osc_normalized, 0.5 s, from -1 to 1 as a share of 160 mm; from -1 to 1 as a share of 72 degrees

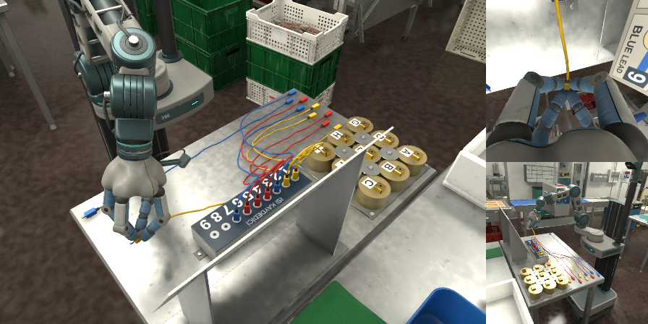R 565 -316 125, 21 -33 -92, 54 -74 39, 10, tips 0 -19 156, 19 0 155, 0 10 152, -12 0 152. Base. Camera 1009 -427 717, -54 46 -71, 66 75 -1

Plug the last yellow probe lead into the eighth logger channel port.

[0.017, 0.406, 0.234, 0.453, -0.165, -0.207, 1.00, 0.000, 0.016, -0.006, -0.034, -0.006, -0.013, 0.000, -0.022, -0.013, 0.024, 0.000, -0.014, 0.000, 0.000, 0.000]
